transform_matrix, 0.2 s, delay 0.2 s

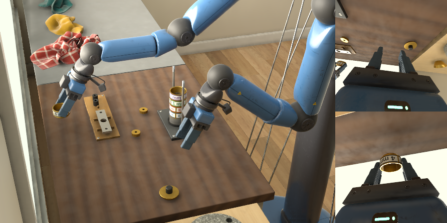R 803 -176 72, 53 -1 -85, 2 100 0, 56. L 487 180 117, 46 -3 -89, 6 100 0, 46. Base. Camera 914 1334 1028, -26 -79 -55, -95 31 0
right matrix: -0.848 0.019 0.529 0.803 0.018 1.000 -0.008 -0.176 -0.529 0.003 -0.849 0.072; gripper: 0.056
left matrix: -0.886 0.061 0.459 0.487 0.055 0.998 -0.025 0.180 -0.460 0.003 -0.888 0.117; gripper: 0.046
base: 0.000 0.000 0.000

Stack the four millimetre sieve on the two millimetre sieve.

right matrix: -0.849 0.018 0.529 0.803 0.017 1.000 -0.007 -0.176 -0.529 0.003 -0.849 0.097; gripper: 0.046
left matrix: -0.887 0.061 0.457 0.488 0.055 0.998 -0.025 0.180 -0.458 0.003 -0.889 0.141
